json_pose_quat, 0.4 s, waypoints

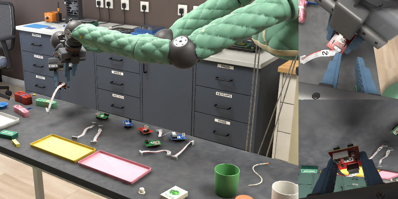R 1024 -151 935, 0 53 -85, -100 2 0, 39. L 990 -127 995, 18 -32 -93, -92 -40 -4, 25. Camera 943 1724 1521, -15 -93 -34, -99 16 0
{"right": {"position": [1.024, -0.151, 0.935], "rotation": [0.197, -0.673, 0.685, 0.197], "gripper": 0.039}, "left": {"position": [0.990, -0.127, 0.995], "rotation": [0.087, 0.820, -0.542, 0.165], "gripper": 0.025}}

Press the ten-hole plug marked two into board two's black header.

{"right": {"position": [1.025, -0.151, 0.865], "rotation": [0.195, -0.672, 0.688, 0.194], "gripper": 0.029}, "left": {"position": [0.990, -0.128, 0.994]}}
